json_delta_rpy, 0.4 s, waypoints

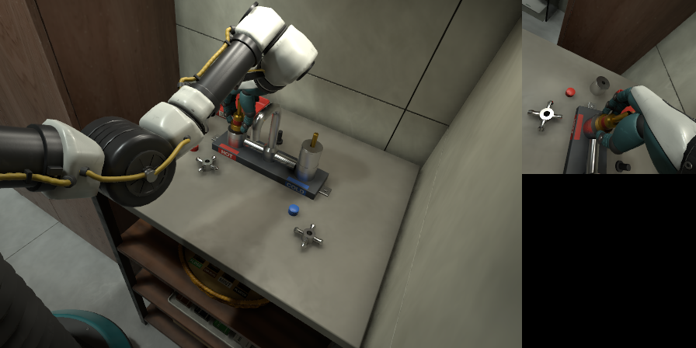R 604 -285 79, 0 0 -100, 43 90 0, 28, tips 18 25 124, 24 69 125, 5 68 125, -10 43 56, -22 42 51. Base. Camera 73 -540 500, 68 23 -70, 43 -90 11

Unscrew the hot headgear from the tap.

{"arm": {"position": {"x": -0.6, "y": 0.3, "z": -1.0}, "rotation": {"roll": -0.1, "pitch": 0.2, "yaw": -41.6}, "grip": 0.36, "thumb": {"thumb_x": -1.2, "thumb_y": -3.5, "thumb_z": -0.1}, "index": {"index_x": -0.9, "index_y": 2.6, "index_z": -0.1}, "middle": {"middle_x": -0.3, "middle_y": 2.8, "middle_z": 0.0}, "ring": {"ring_x": -0.1, "ring_y": -0.3, "ring_z": 0.9}, "little": {"little_x": 0.5, "little_y": -0.4, "little_z": 0.9}}, "base": {"forward": 0.4, "left": 0.0, "turn_left": 0.0}}
